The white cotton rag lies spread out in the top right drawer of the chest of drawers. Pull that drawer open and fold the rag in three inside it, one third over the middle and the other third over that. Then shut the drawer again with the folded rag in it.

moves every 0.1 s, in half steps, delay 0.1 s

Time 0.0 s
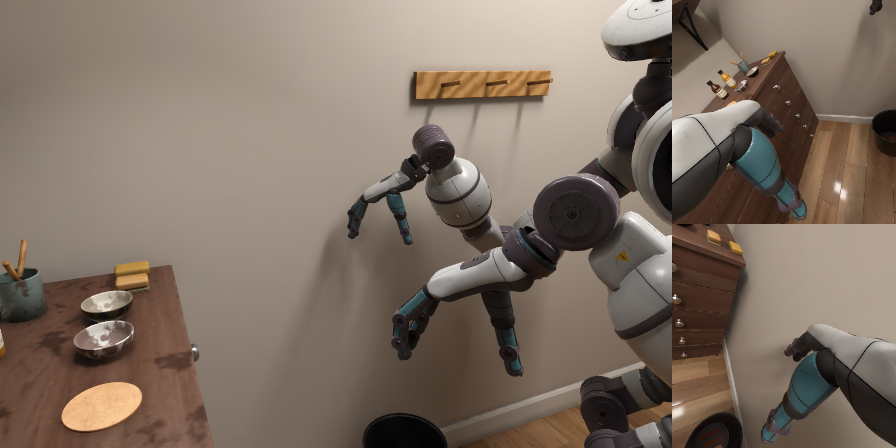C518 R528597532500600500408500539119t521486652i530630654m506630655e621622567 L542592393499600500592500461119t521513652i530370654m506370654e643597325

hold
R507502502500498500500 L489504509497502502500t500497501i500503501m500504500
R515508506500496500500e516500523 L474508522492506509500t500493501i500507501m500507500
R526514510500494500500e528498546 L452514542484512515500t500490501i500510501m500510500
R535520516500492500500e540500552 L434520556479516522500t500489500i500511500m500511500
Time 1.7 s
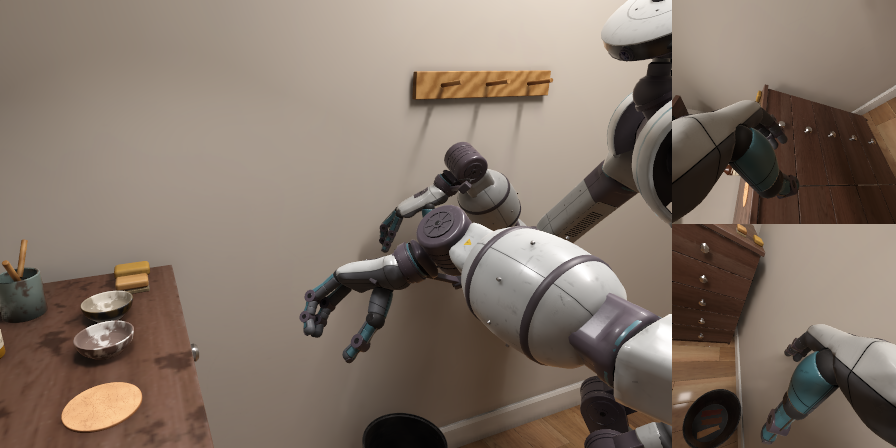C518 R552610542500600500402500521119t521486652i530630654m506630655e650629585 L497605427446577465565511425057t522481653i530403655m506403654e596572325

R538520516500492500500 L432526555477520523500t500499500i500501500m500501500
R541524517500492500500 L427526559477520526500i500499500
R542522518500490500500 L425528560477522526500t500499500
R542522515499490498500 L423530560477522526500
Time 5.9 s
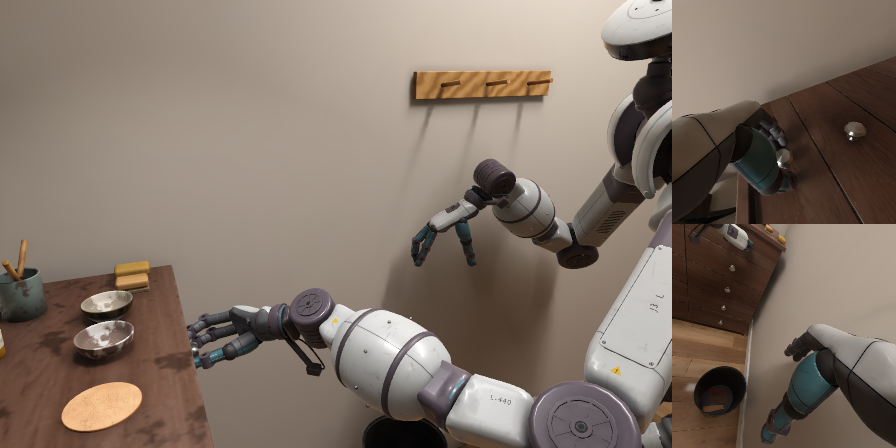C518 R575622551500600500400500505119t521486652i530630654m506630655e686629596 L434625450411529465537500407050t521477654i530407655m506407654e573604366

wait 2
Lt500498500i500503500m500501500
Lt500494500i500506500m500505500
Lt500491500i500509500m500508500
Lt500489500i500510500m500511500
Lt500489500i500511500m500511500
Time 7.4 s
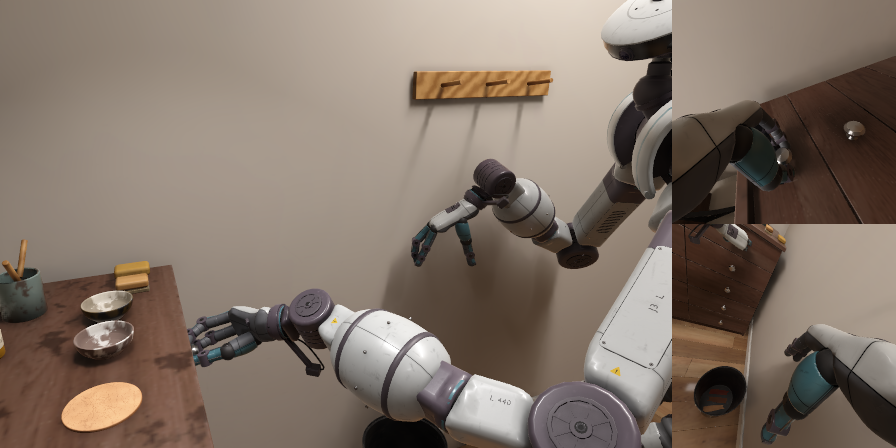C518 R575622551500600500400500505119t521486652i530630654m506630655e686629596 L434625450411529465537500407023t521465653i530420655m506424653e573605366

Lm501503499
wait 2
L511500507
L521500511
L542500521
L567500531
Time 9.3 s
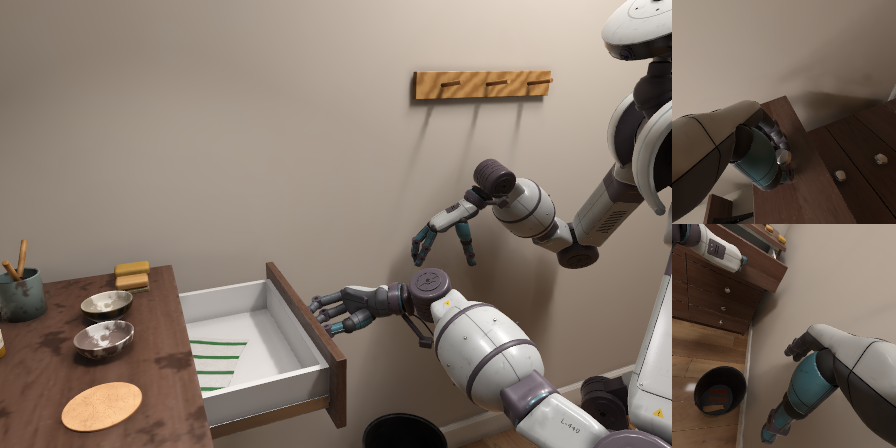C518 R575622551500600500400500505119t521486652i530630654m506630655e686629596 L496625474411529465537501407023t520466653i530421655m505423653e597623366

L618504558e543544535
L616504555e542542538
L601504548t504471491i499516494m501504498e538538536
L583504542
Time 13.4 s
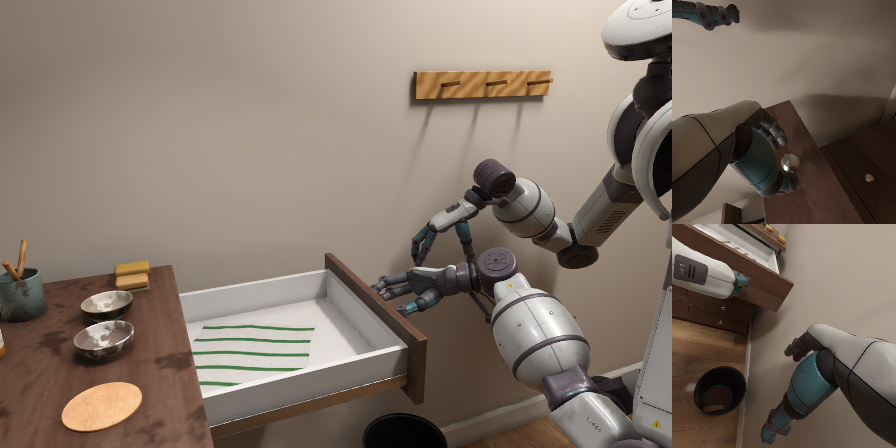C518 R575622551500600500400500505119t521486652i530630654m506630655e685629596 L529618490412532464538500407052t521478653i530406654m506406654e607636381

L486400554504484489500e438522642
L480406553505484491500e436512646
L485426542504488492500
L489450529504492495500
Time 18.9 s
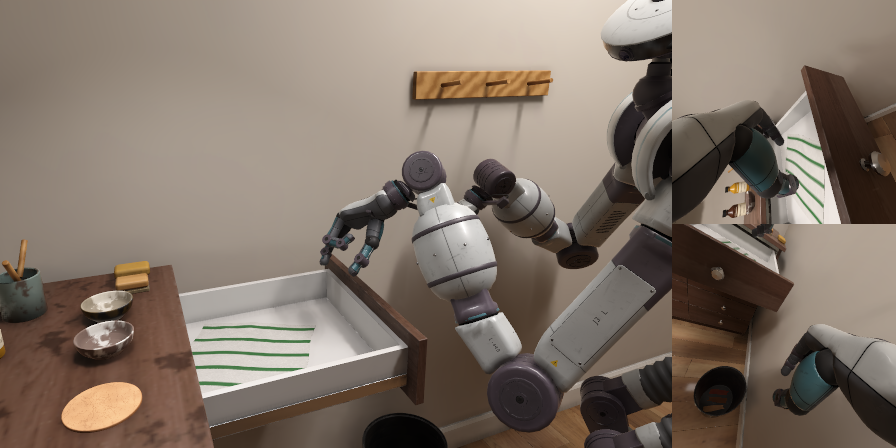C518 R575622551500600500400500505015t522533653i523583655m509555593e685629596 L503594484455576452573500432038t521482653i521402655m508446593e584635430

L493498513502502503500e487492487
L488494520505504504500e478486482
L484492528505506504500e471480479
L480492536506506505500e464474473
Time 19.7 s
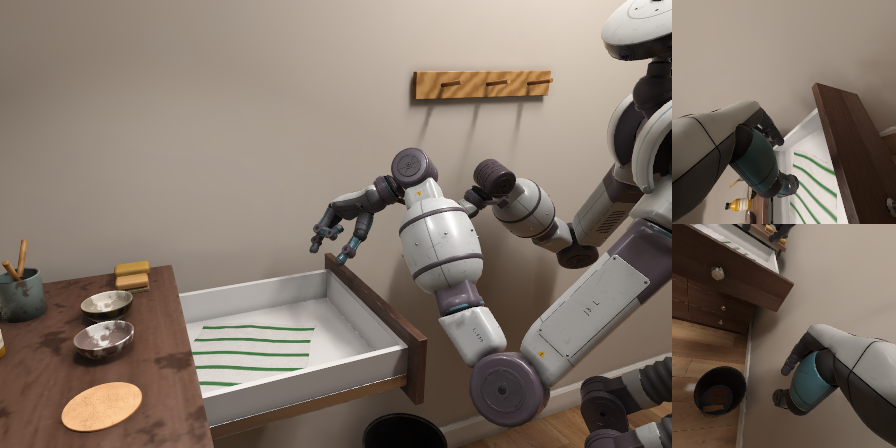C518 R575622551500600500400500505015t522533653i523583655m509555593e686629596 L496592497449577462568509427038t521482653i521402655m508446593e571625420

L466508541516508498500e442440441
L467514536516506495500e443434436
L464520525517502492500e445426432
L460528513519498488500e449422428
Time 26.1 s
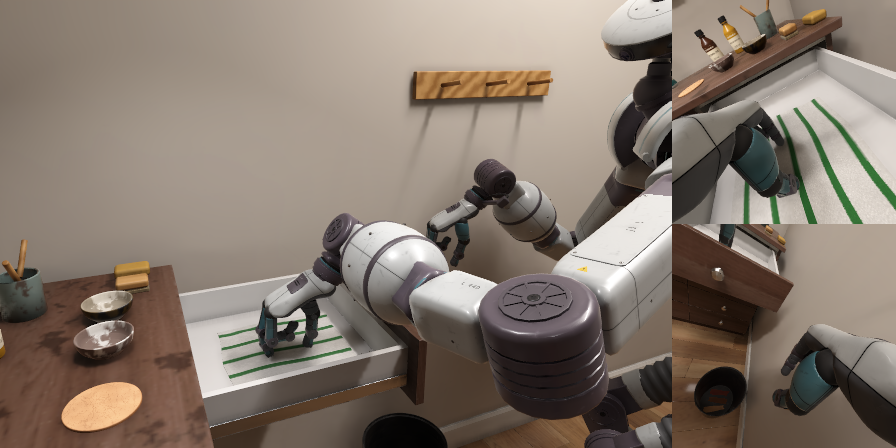C518 R575622551500600500400500505015t522533653i523583655m509555593e684637583 L477629463495599512593500537038t522483654i521402655m508446593e553567360

R500502500e486540423 L501508502
Re484536421 L501508502t499503500
Re482532421
Re480528419
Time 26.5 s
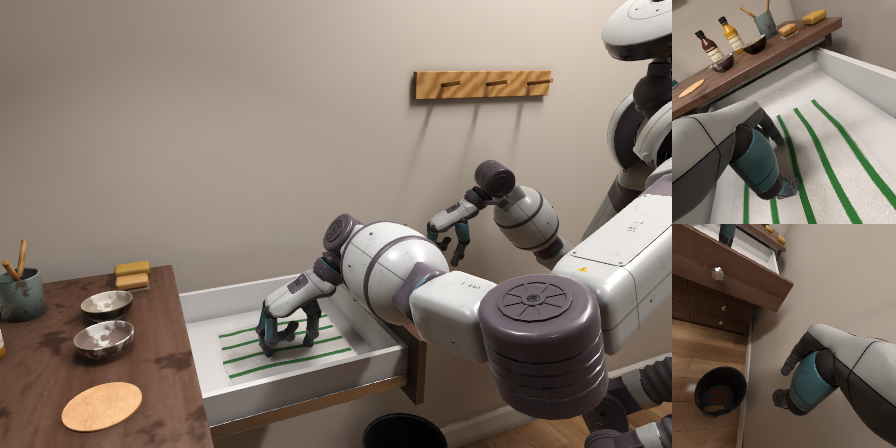C518 R575622551499600500400499505015t522533653i523583655m509555593e682644567 L477629463495599511593500537039t521484653i521402655m508446593e553567360

Re479526420
Re478522419 Lt499502501
R500502500e483514439
Re490506470 Lt499502501
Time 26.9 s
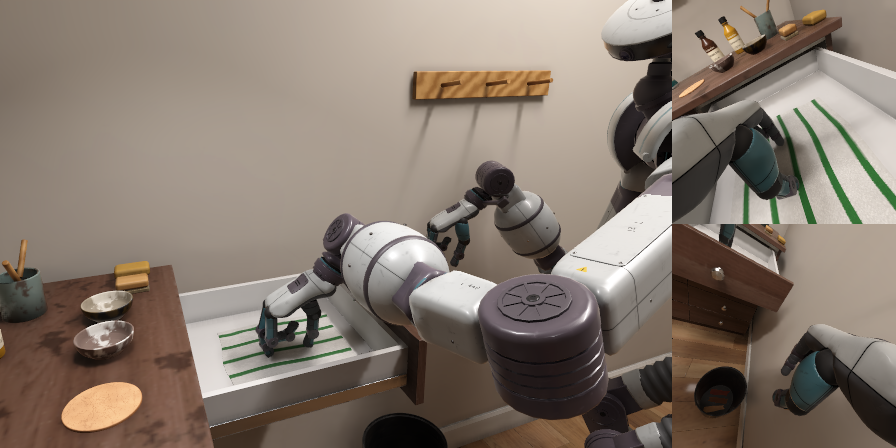C518 R575622551499600500400499505015t522533653i523583655m509555593e679648555 L477629463495599511593500537039t521483653i521402655m508446593e553567360

hold
Lt499502500
hold
Lt500502500
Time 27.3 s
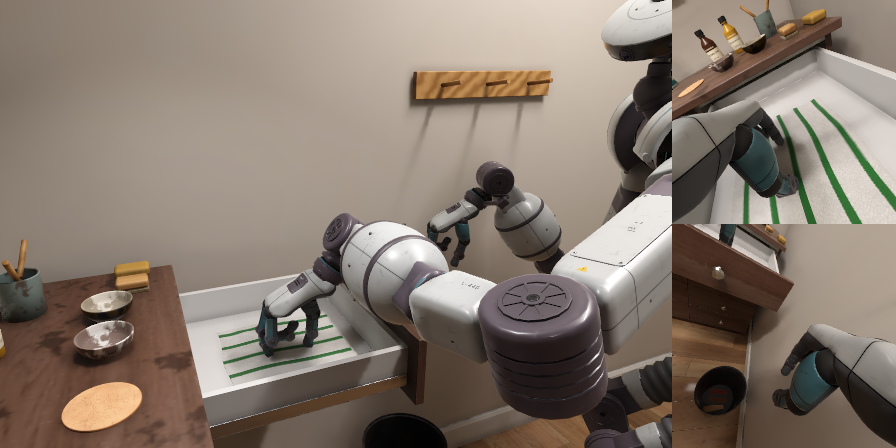C518 R575622551500600500400500505015t522533653i523583655m509555593e678649551 L477629463496599512593500537039t521483654i521402655m508446593e553567360

hold
R488496491499498498500e489494516 L504492499498502501500t500501500
R473488478499494498500e473486541 L509468498498506501500
R451478460497490500500e450474569 L529456488498526501500
R436470443496486501500e426472558 L557462476500550500500t500499500
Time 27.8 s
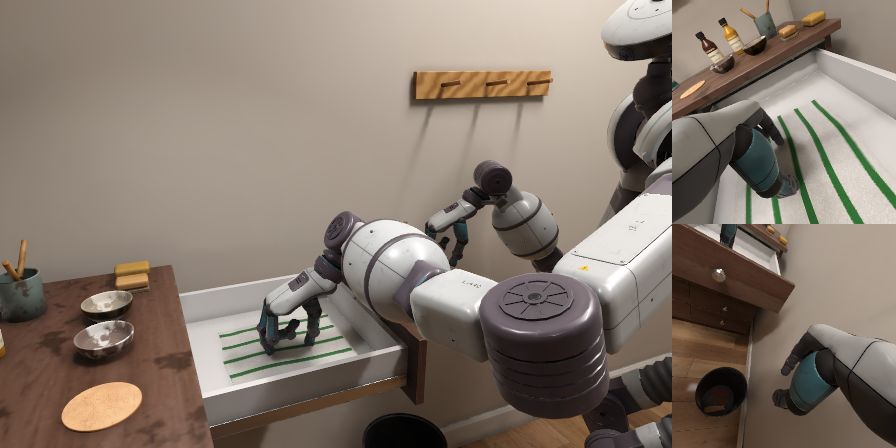C518 R571620548500600500400500502015t522533653i523583655m509555593e672646558 L479626463495599511594501534040t521484653i521401655m508446593e555564357

R426466431494484499500e406470535 L579476464500564500500
R422464426494482499500e401466529 L583482464502566499500i500501500
R419464428494482499500e402460527 L569490472502556499500
R420466433493482501500e406454532 L549492482502542499500
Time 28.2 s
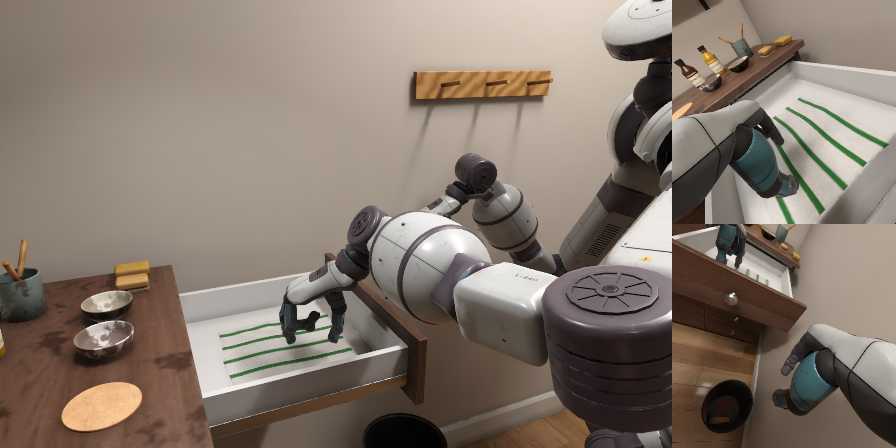C518 R557614535502600497400501492015t522533653i523583655m509555593e653639566 L493621456499599511600501493039t521483653i521402655m508446593e567554340

R419464431493482501500e408446538 L525496490500524497500
R420466433493482501500e411448529 L511498494
R419464431494482502500e410442524
R422466429493482501500e413440522 L500500500502500499500
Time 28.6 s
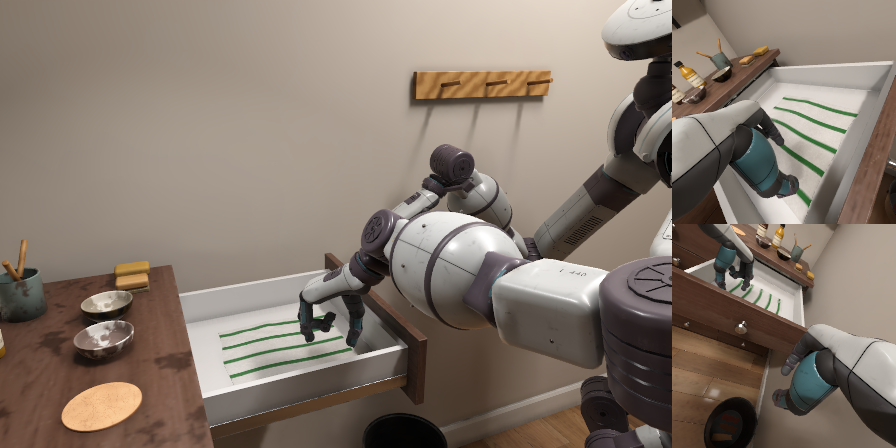C518 R541607521503600494402502479015t522533653i523583655m509555593e634628571 L498620454502599511598501479039t521483653i521402655m508446593e571552336

R421464430493482501500e414430523
R421464430493482501500e416424525
R422464432494484502500e419412532
R426468434494484502500e425414528
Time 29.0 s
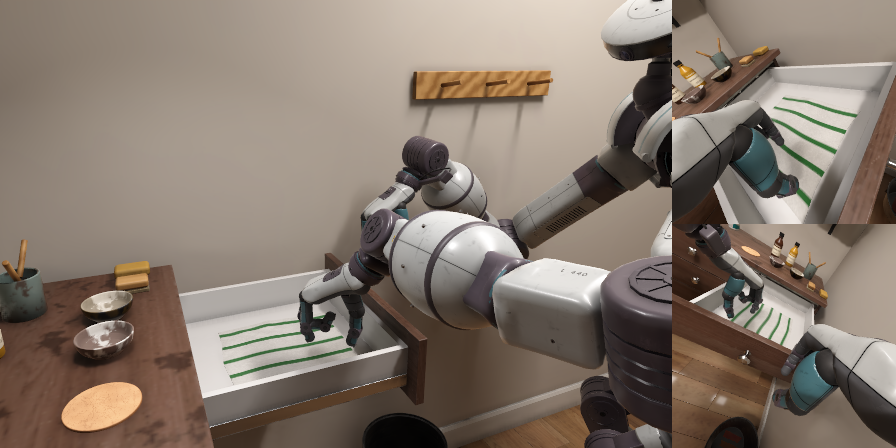C518 R525600507505600492405502467015t522533653i523583655m509555593e616612577 L498620454502599511598500479039t521483653i521402655m508446593e571552336

R441472447493486501500e443424521 L500500500
R498502501498500501500
L500500503
L498498501
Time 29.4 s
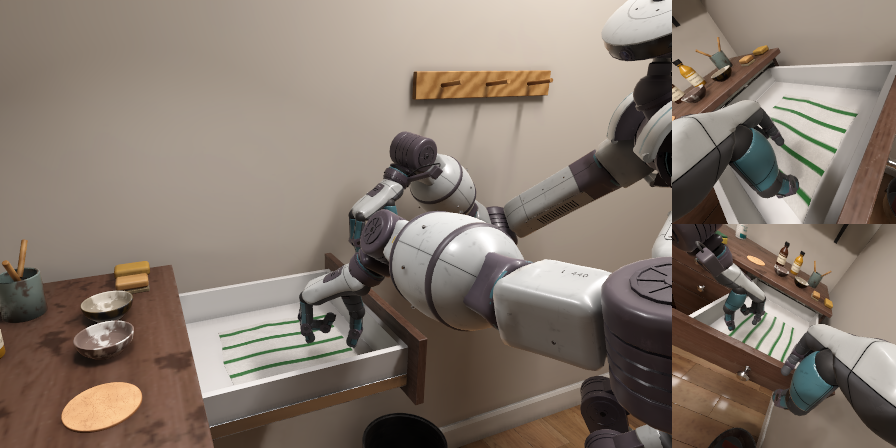C518 R522599504505600492406502465015t522533653i523583655m509554593e614611577 L498620454502599511598500479039t521483653i521402655m508446593e571552336

R500500500
hold
hold
Re501522469
Re503540439
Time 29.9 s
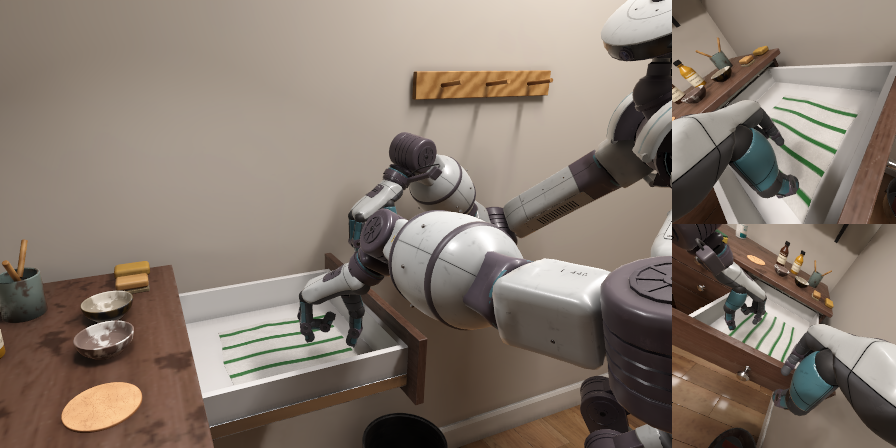C518 R522599504505600492406502465015t522533653i523583655m509554593e615612576 L498620454502599512598500479039t521483653i521402655m508446593e571552336

Re504548421
Re503542419
R500502500e501540416
Re499534414
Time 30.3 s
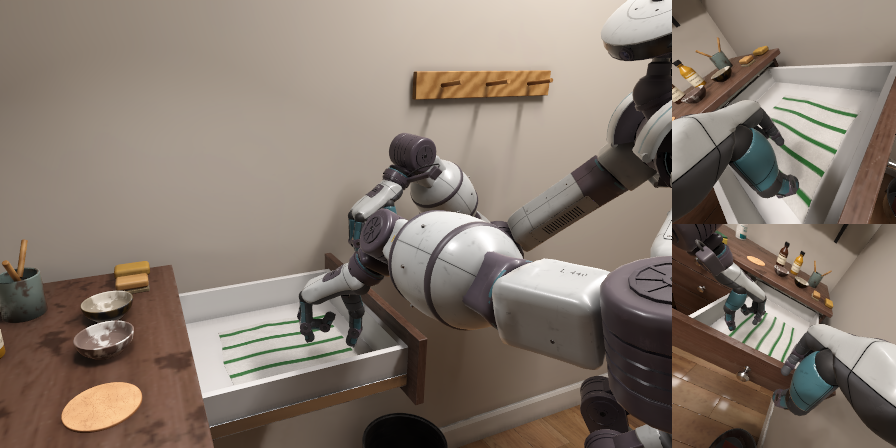C518 R522599503505599491406501465015t522533653i523583655m509554593e616621560 L498620454502599511598500479039t521483653i521402655m508446593e571552336

R500502500502500499500e501530413
Re501524416
Re501516439
hold
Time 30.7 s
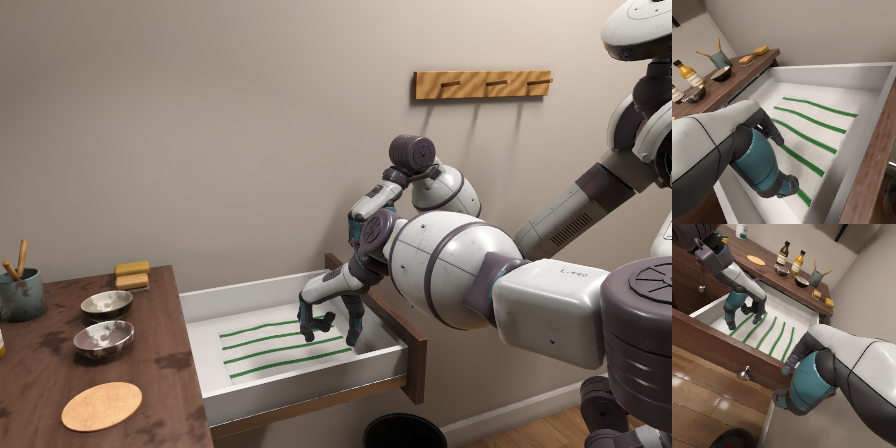C518 R522599504505599491406502465015t522533653i523583655m509554593e616626547 L498620454502599511598500479039t521483653i521402655m508446593e571552336

hold
R496500498 L503500500
R477496487500492500500e484480528 L512504496500506500500t500496500i500504500
R454494473498482501500e464456555 L524506492500514500500t500493500i500507500
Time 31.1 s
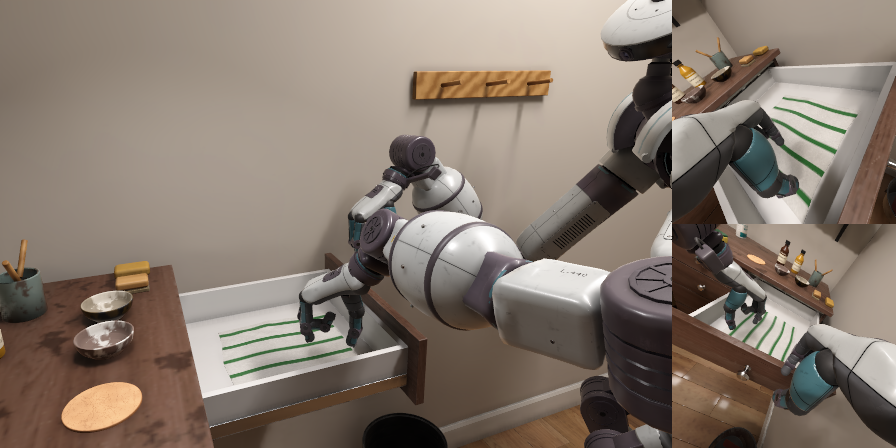C518 R521599503505599491406502465015t522533653i523583655m509554593e615625545 L499620454502599512598500479039t521483653i521402655m508446593e571551336

R425492459498472501500e442428572 L537512486500524500500t500490500i501510500
R407494445496466501500e428408571 L547514486502530499500t500489500i501511500
R395500442496460501500e424394562 L542512485502526499500t500490500i500505500
R400512449496460501500e430404534 L527506489502518499500t500497500i500505500
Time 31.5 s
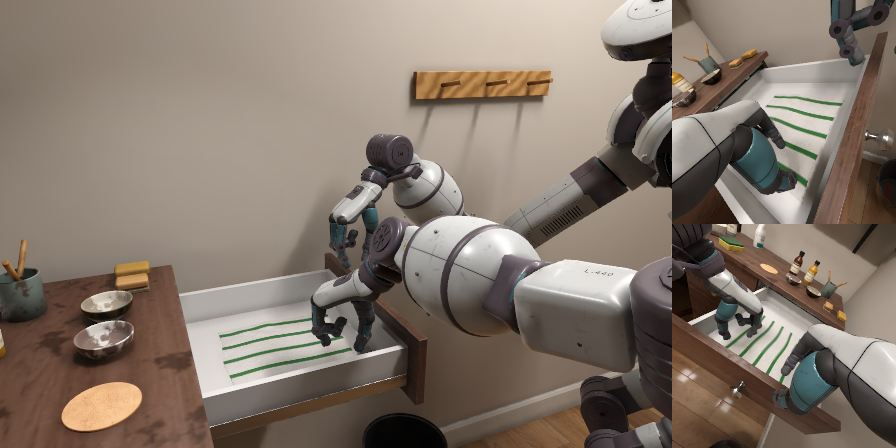C518 R506598494507599492415502447015t522533653i523583655m509554593e601608558 L507622452504599511593500463022t521472654i522413655m508446593e577548330

R420518466496468501500e451436502 L512502496t500497500i500503500
R447518478496480501500 Lt501497499i501506499m500500499
R474510490497490502500 Lt500499500i500501500m501500500
R491504495 L502500499t500499500m501500500
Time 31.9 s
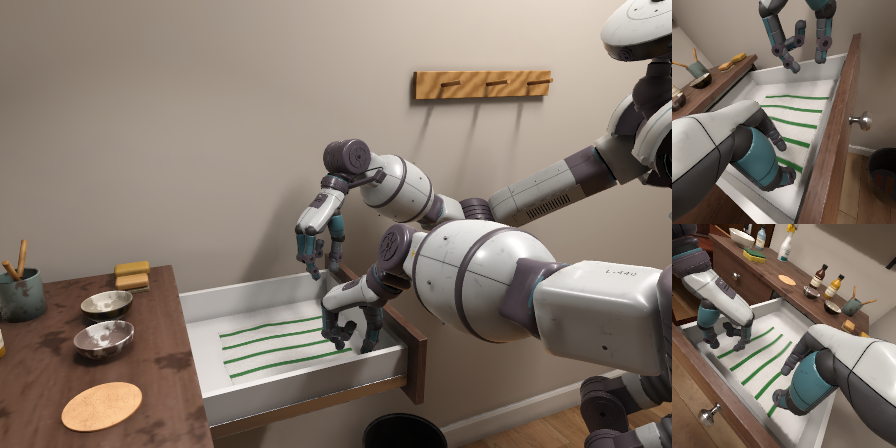C518 R492601488510599492427502432015t522533653i523583655m509554593e593598557 L509622451505599511591500458015t522467653i523418654m508446593e578547329

Lm500500501
Lm499500500
hold
Re503508488
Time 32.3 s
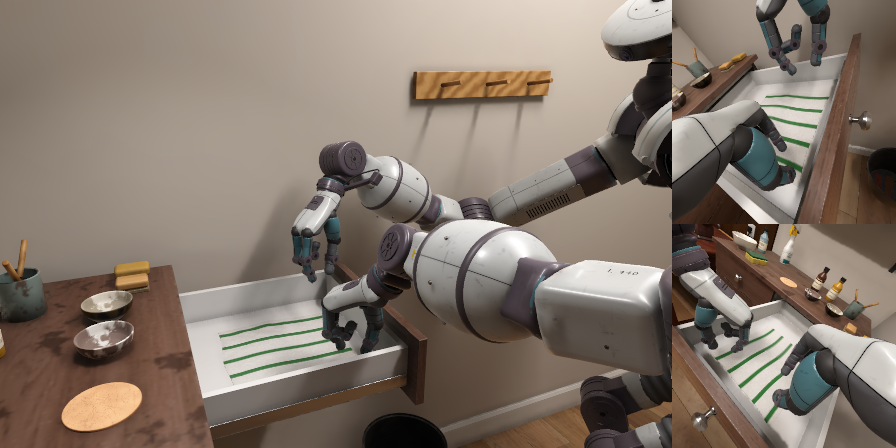C518 R492601488509599492428501431015t522533653i523583655m509554593e594598557 L509622451505599511591500458016t521467653i523416655m508446593e578547329

Re503522462
Re505532438
Re505534428
Re505530425
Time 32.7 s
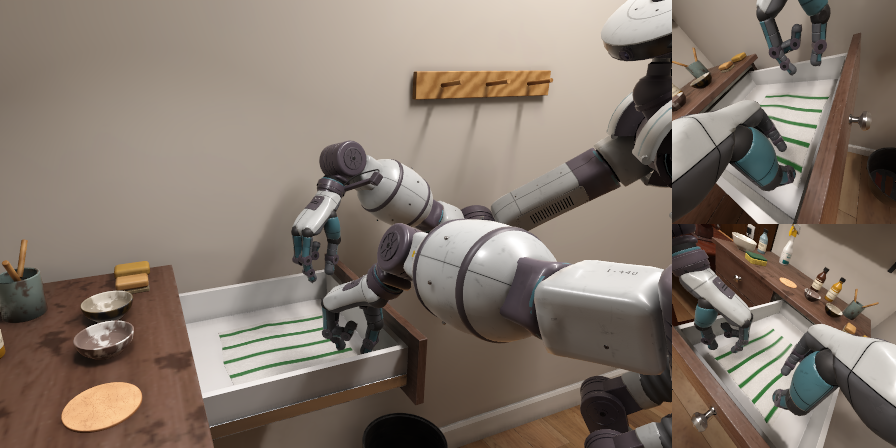C518 R492601488508599491428500431015t522533653i523583655m509554593e595604547 L509622451505599511591500458016t521467653i523416655m508446593e578547329

Re504526424
Re502520425
R500500500e502510448
Re502504476
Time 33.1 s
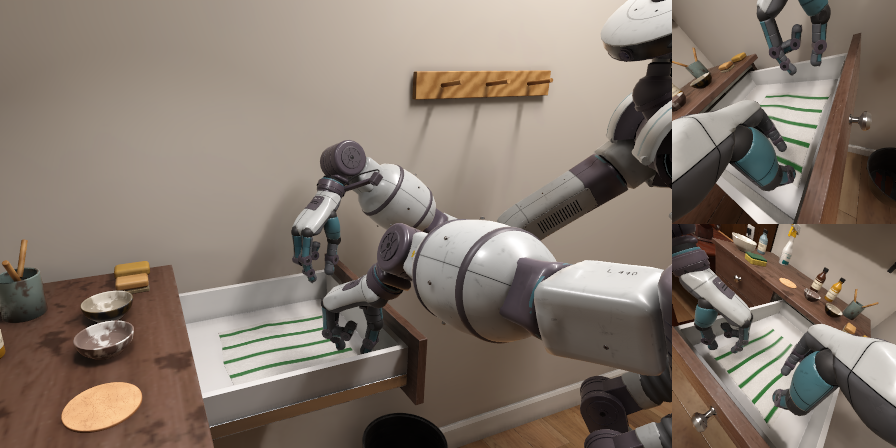C518 R492601488508599491428500431015t522533653i523583655m509554593e596608533 L509622451505599511591500458016t521467653i523416655m508446593e578547329

hold
hold
hold
R499522506500492500500e503500523
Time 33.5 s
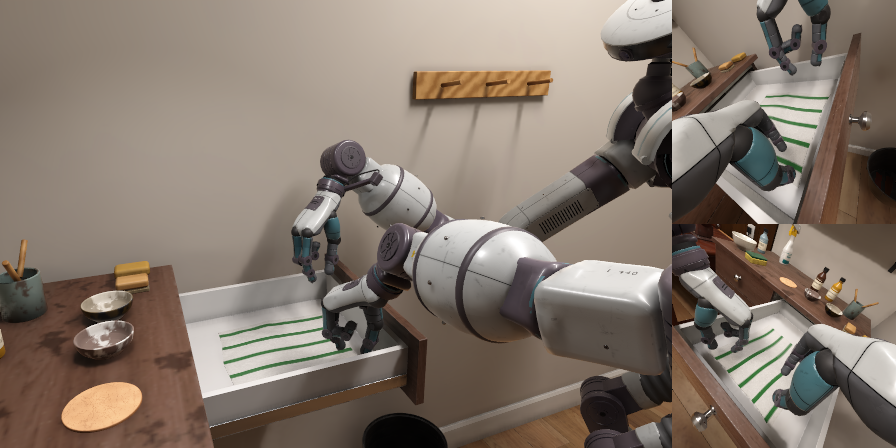C518 R492601488508599492428500431015t522533653i523583655m509554593e595608533 L509622451505599511591500458016t521467653i523416655m508446593e578547329

R497550512500482500500e505498549
R496582524500470500500e508494579
R494592525498466501500e506484589
R497580522497470500500e503480579
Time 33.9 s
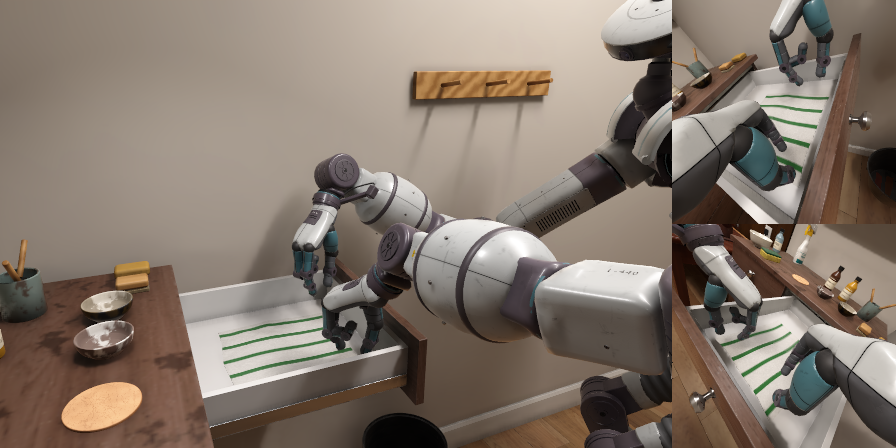C518 R491615491509599494441501420015t522533653i523583655m509554593e596606545 L509622451505599511591500458016t521467653i523416655m508446593e578547329

R498554514497480500500e499482554
R499526508e499490528
hold
hold
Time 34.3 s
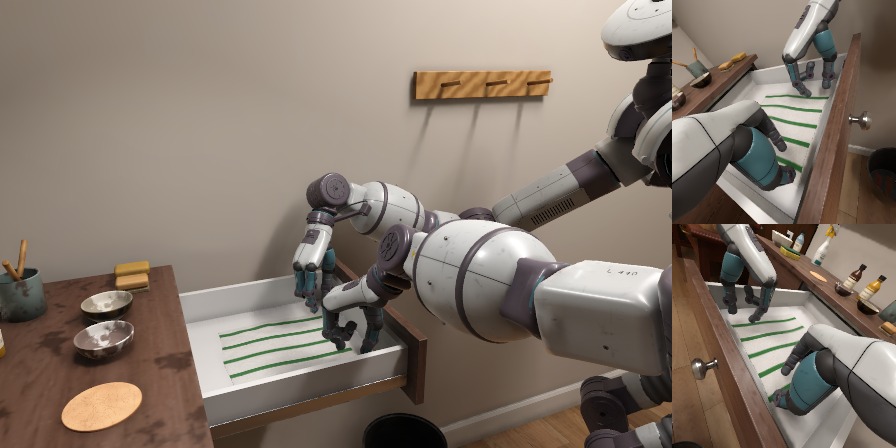C518 R491622493510599494448500415015t522533653i523583655m509554593e597604553 L509622451505599511591500458016t521467653i523416655m508446593e578547329

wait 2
R502500499500498500500
Re499504488
R500500500e501514466
Re502522448
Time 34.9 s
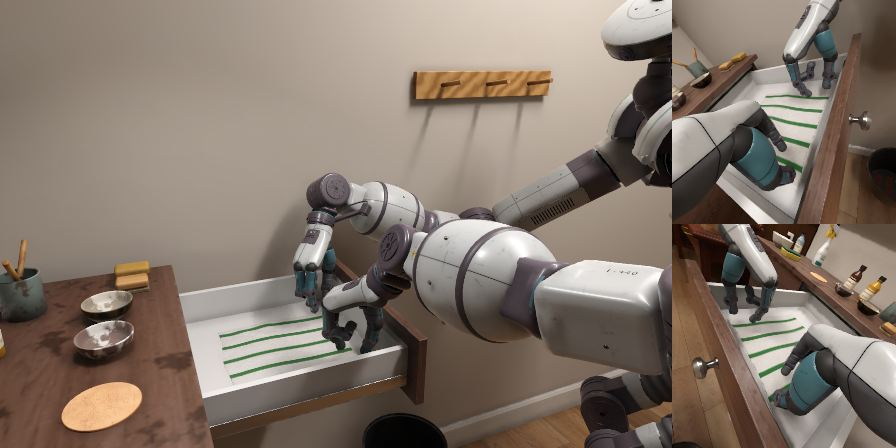C518 R491622493510599494448500414015t522533653i523583655m509554593e597605550 L509622451505599511591500458016t521467653i523416655m508446593e578547329

Re503524439
Re502520438
R500502500e502512453
hold
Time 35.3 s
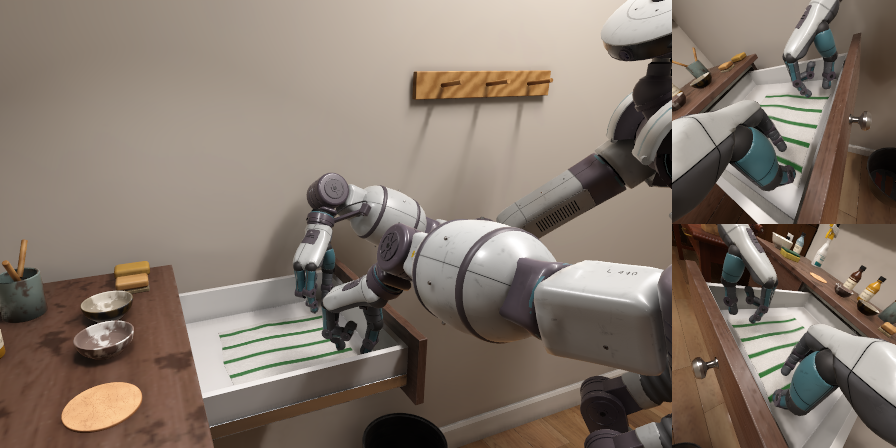C518 R491622493510599493448499414015t522533653i523583655m509554593e597609539 L509622451505599511591500458016t521467653i523416655m508446593e578547329

hold
hold
R501516502502502499500e504502515 L502518503
R502532503e509504531 L504534505
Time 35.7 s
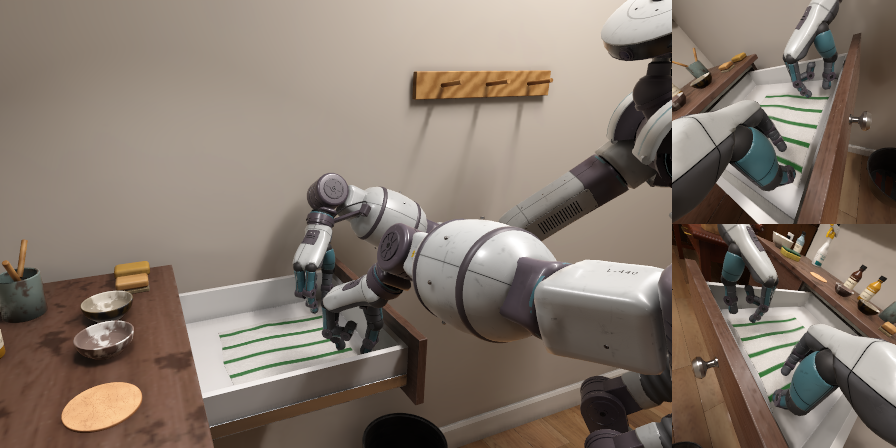C518 R491622493510599494448500414015t522533653i523583655m509554593e598609539 L509623451505599511591500458016t521467653i523416655m508446593e578547329

R502540503e511506534 L504542505499498498500
R500532503e508504524 L501532504
R500520500e505504514 L500518503
hold
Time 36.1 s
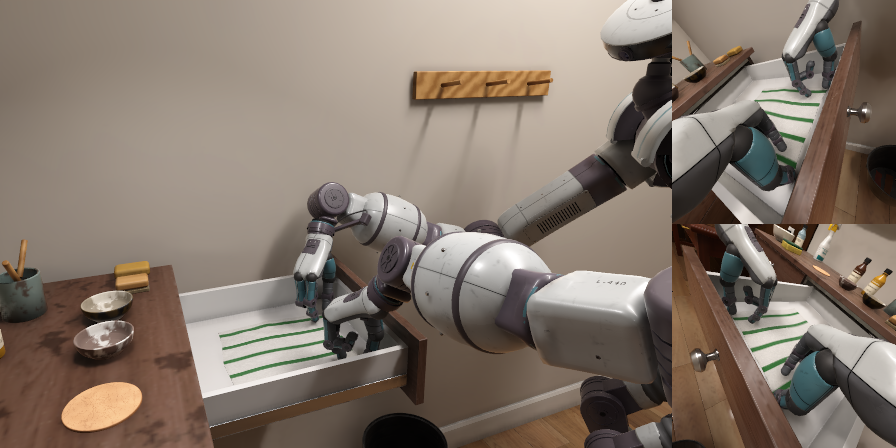C518 R491629494511599494448501415015t522533653i523583655m509554593e599610544 L510629452505599511591500459016t521468653i523417655m508446593e577549331

Ri499500500
hold
R500504500
R500506500t499503500i500497500 L497508500t500496500i500503500
R498508497t500504500i501495500 L496508501t500495500i500505500
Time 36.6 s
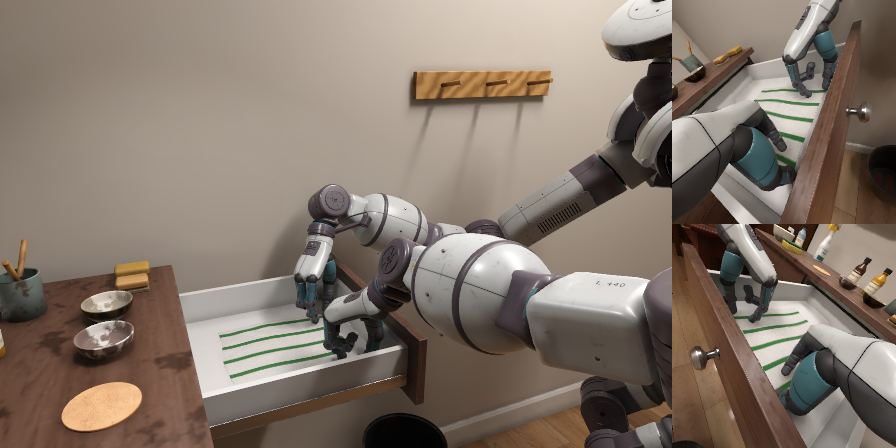C518 R491629494510599494448500415015t522534653i523583655m509554593e599610544 L510629452505599511591500459015t521467653i523417655m508446593e577550331

R496508495 L494508502
R497510492t500504500i501495500 L492508503t500494500i501505500
R497510492i500495500 L491508502t500495500i501505500
R497510492t500503500i500496500 L490508503t500495500i501505500
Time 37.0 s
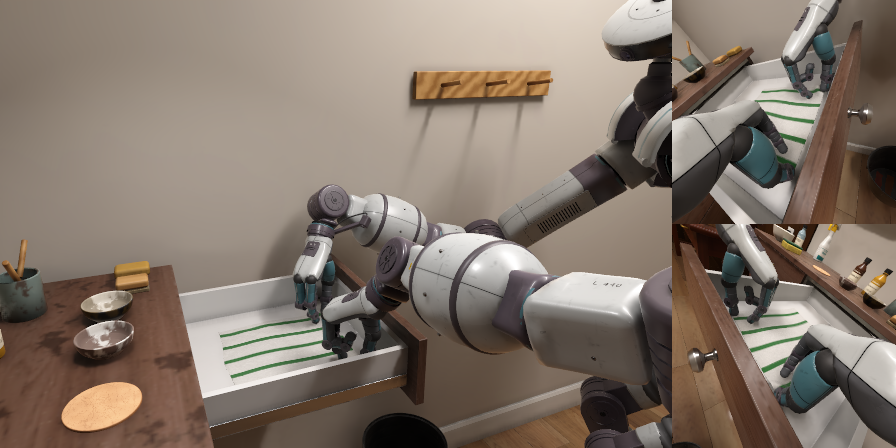C518 R491629493510599494448500415007t521538653i524577655m509554593e599610544 L509629452505599511591499459008t521462654i524423655m508446593e576550331

R495510494t500503500i500496500 L490508503t500494499i500505500
R495510494t500504500i501496500 L491508505t500494499i500505500
R494510492t500504500i501496500 L491508502t500494499i500505500
R494510492t500504500i501496500 L491508502t500496500i501505500
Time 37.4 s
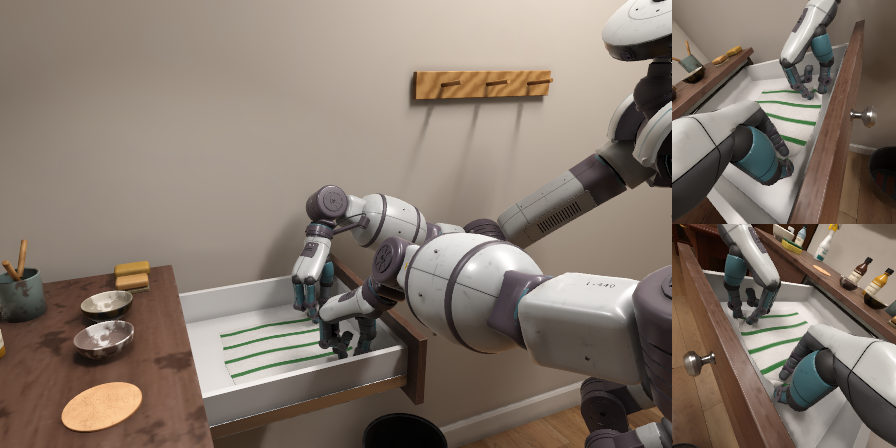C518 R490629491510599494448500415002t522541653i525571655m509554593e598609543 L507629453505599511591500459000t522457653i524429655m508446593e575551332

Rt499504500i500497500 L494508502t500497500i501504500
R498510497t500505500i500497501 Lt500497500i501504500
Rt500505500i500497501 L496510501t500496500i501504500
Rt500505500i501496500 Lt500495500i500504499
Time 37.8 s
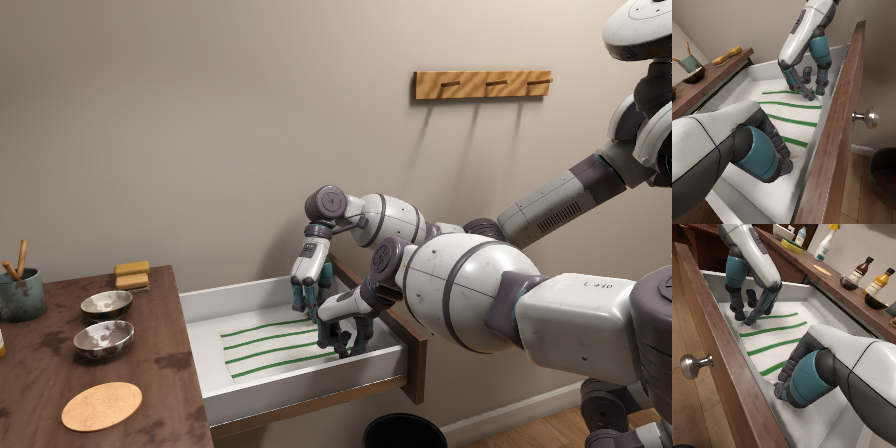C518 R490629491511599494448501415000t522545653i525566655m509554593e597609542 L507629453505599511591500459000t522454653i525434655m508446593e575551332

Rt500505500i501495499 Lt499500500i500504499
Rt500504499 Lt500496499
Rt500510497i501490497m500500498 Lt500491497i501508498m501500497
Rt501515495i502485495m500499496 Lt501486495i502513495m501501496
Rt501517495i503483494 Lt501485495i502514495
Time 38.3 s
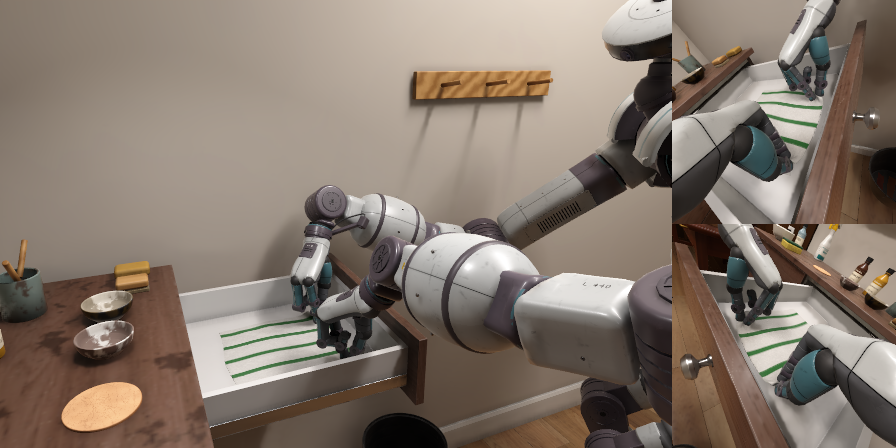C518 R490629491511599494448501415000t522545654i525565655m509554593e597609542 L507629453505599511591500459000t521453653i525436655m508446592e575551333

Rm500500496 Lm500500496
Rm500500496 Lm500500496
Rm500500496 L499508498m500500496
R497502500499502498500t501518494m500500496 L498500497504498499500t502486496m500500496
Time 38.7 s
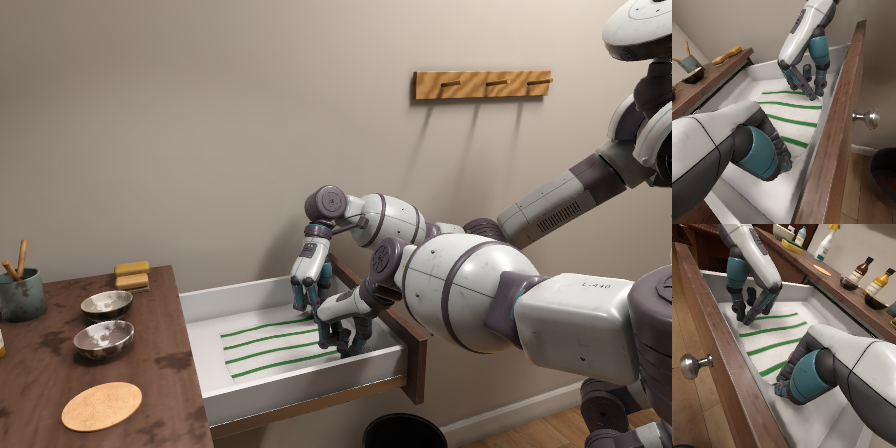C518 R490629491511599494448501415000t522546654i527564655m509554587e597609542 L507629453505599511591500459000t521451653i525437655m509446586e575551333

R494484499497506500500m500500496e496490521 L494482492515490496500i502513495m500500496
R489466499498514497500m500500496e489476534 L487464487525476490500m500500496
R480452500498524491500i501483493m500500496e480460536 L483452481532458486500i502514495m500500497
R475454497498532484500m500501497e471450528 L478456479532444483500t502486495m500499497
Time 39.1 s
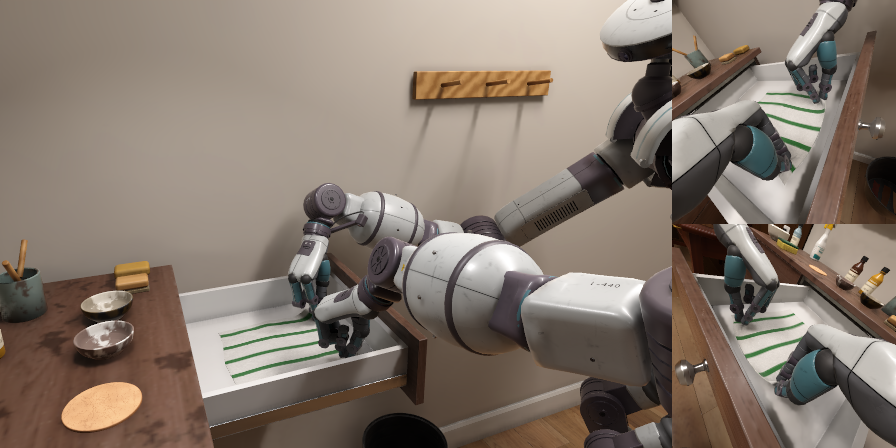C518 R488625491512599493442501418000t522546654i527564655m509554582e595604547 L505625452508597523595499469000t520451653i525437655m509446581e579548329

R466468496500538480500e468444527 L474470477525436480500
R464484495502540476500m500502499e467438526 L471486479516434478500t503485495i503515494m500498498
R465492494503542478500m500501499e466436521 L469492483508432474500
R467496493506542478500e467432516 L471496485501432472500t502492498i501505498m500500503
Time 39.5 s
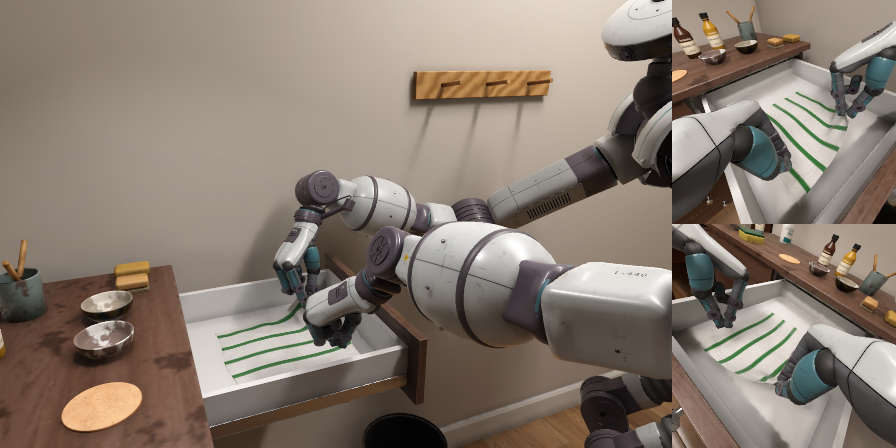C518 R482619490525596489424512436000t521547654i525565655m509556579e588592552 L500619449508591541598487511000t520451653i526437655m509445579e578547329

R465502491507542477500e465430507 L469500486495434471500t502487496i501510496m500500501
R464508490510540477500e461424495 L467506487490436467500t501495499i500503499m500499498
R463514491514540479500e462424484 L465512487486438463500t501497499i500502499m500500499
R463518488517538482500e464422470 L463516488483442462500t501498499m500501503
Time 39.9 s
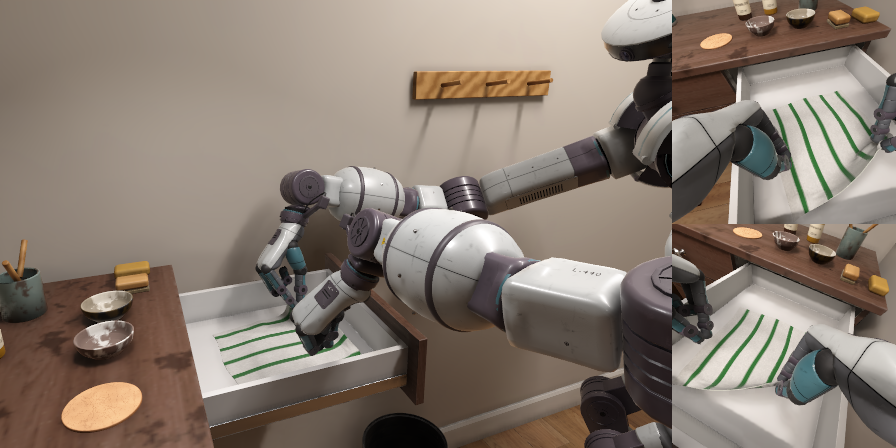C518 R476620488537592486413529461000t521547654i525565655m509556579e580577551 L493619446508590543578468553000t520450653i526435655m509444578e568553338

R466524489518534484500e463424453 L466522489482446463500i501502499m500501505
R469528489517528487500e470430445 L469526489483456468500m500501505
R475532491514518492500e479450450 L477532493487472477500
R485528497509510498500e488476471 L485528497492486486500
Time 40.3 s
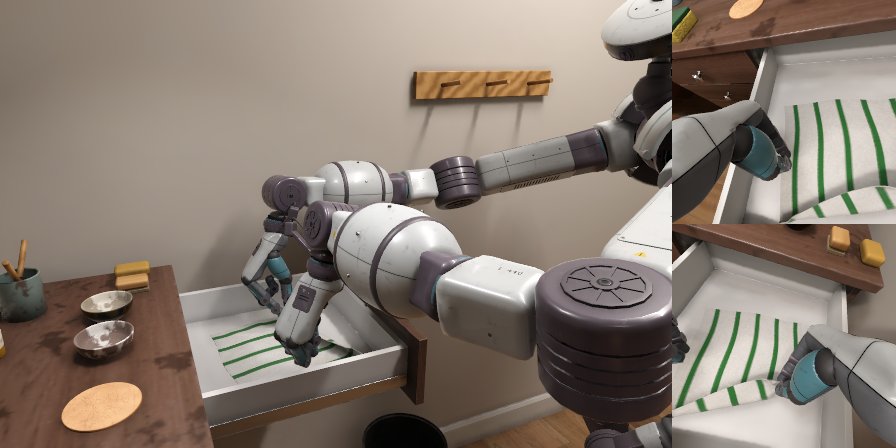C518 R470625486544589488411543485000t521546654i525565655m509556579e574563540 L487624443515591537546460579000t521451653i526434655m509445584e558559351

R494514499 L494516499m500500501
hold
hold
hold
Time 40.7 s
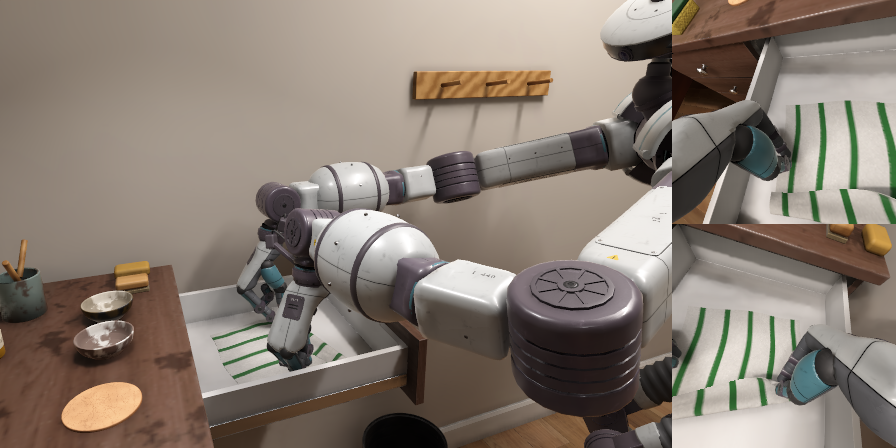C518 R468627486544589489410543488000t521546654i525565655m509556579e573562539 L485627442518592536542460582000t521451653i526434655m509446585e557560353

R499502498 L500502500
hold
hold
hold
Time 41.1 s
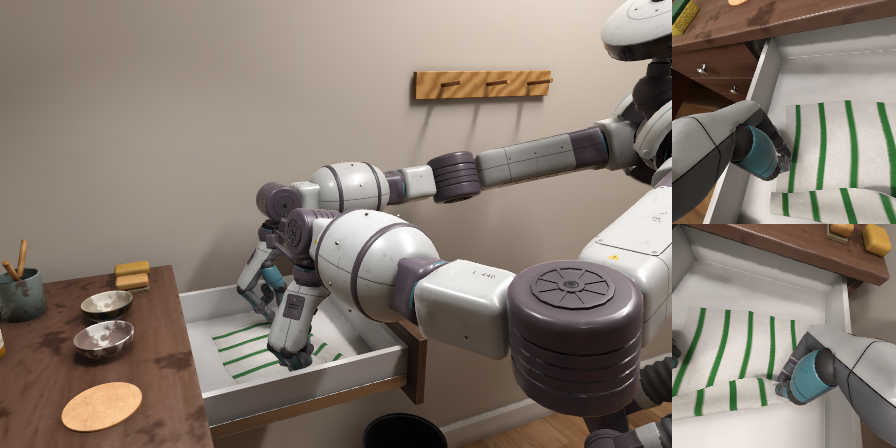C518 R468627486544589489410543488000t521546654i525565655m509556579e573562539 L486627442518592536542460582000t521451653i526434655m509446585e557560353

L512490506492496509500
L529480511482492516500
L558482523470488526500
L579492530463484531500
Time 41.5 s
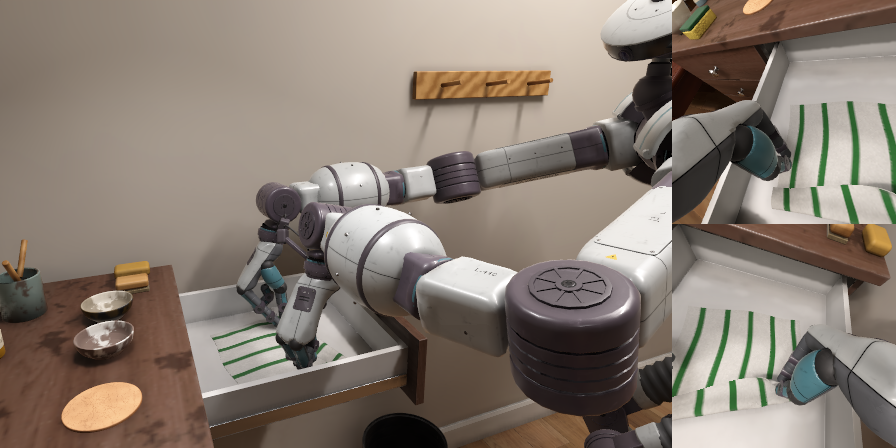C518 R468627486544589489410543488000t521546654i525565655m509556579e573562539 L490624444507596526541473587000t521451653i526434655m509446585e556560354

L587506534463482534500e474526545
L574516526469484529500e470510546
L545524516481490517500e476500534
R500500500 L518524507491496507500
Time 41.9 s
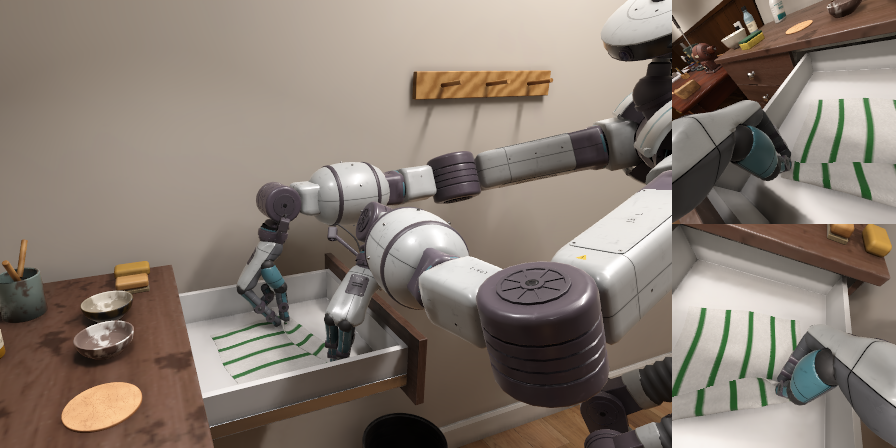C518 R468627486544589489410543488000t521546654i525565655m509556579e573562539 L504627448485599507535499594000t521451653i526434655m509446585e551563361

L503518500t501496498i501507498m500500501
Lt501490497i501513496m500500499
Lt502486495i502516494m500499497
Lt502486496i502515494m500500496
